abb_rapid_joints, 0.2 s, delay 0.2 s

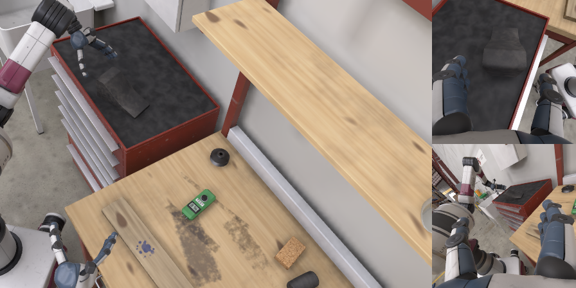R joints 142 47 32 102 33 -67 1, 482 -112 268, -17 98 -7, 91 13 -41, 126, tips 0 -75 145, 23 74 147, 0 74 147, -23 74 147. L joints 153 34 -88 99 67 -90 -58, 275 641 124, 64 -29 -71, -42 -91 0, 126, tips 0 76 145, 23 -73 146, 0 -74 146, -23 -74 146. Torso joints 210. Camera 703 -494 1266, 6 61 -79, 97 14 18
T_ROB_R: MoveAbsJ [142.1,47.3,32.3,102.2,33.1,-66.6,0.9], vmax, fine, tool0;
T_ROB_R: g_MoveTo 126.1;
T_ROB_R: Set_thumb [0.0,-75.3,145.1];
T_ROB_R: Set_index [23.0,73.6,146.7];
T_ROB_R: Set_middle [0.0,73.6,146.7];
T_ROB_R: Set_ring [-23.0,73.6,146.7];
T_ROB_L: MoveAbsJ [153.2,33.8,-87.6,99.1,67.4,-90.1,-58.0], vmax, fine, tool0;
T_ROB_L: g_MoveTo 126.1;
T_ROB_L: Set_thumb [0.0,76.0,144.7];
T_ROB_L: Set_index [23.0,-73.4,146.5];
T_ROB_L: Set_middle [0.0,-74.3,146.2];
T_ROB_L: Set_ring [-23.0,-73.5,146.5];
Set_torso [210.5];

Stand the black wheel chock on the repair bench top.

T_ROB_R: MoveAbsJ [142.0,47.3,32.3,102.2,33.1,-66.6,0.8], vmax, fine, tool0;
T_ROB_L: MoveAbsJ [149.7,33.4,-80.1,102.4,71.4,-84.2,-59.3], vmax, fine, tool0;
T_ROB_L: g_MoveTo 111.6;
T_ROB_L: Set_thumb [0.0,62.9,144.7];
T_ROB_L: Set_index [23.0,-61.4,146.5];
T_ROB_L: Set_middle [0.0,-61.3,146.2];
T_ROB_L: Set_ring [-23.0,-61.5,146.5];
